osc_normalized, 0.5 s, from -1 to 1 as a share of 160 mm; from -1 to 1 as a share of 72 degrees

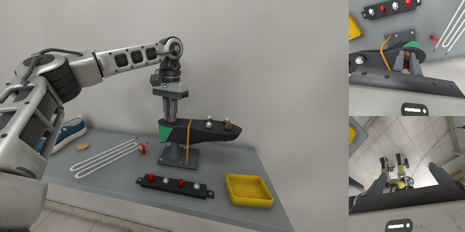R 302 -268 343, 0 0 -100, 0 -100 0, 110. L 479 339 173, 0 0 -100, 2 100 0, 16. Base. Head 36 21. Camera 115 55 355, 75 55 -36, 59 -81 0

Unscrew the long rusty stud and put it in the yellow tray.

[0.000, 0.000, 0.000, 0.000, 0.000, 0.000, -1.00, 0.000, 0.002, 0.001, 0.000, -0.002, 0.827, 1.00, 0.000, 0.000, 0.000, 0.000, 0.000]
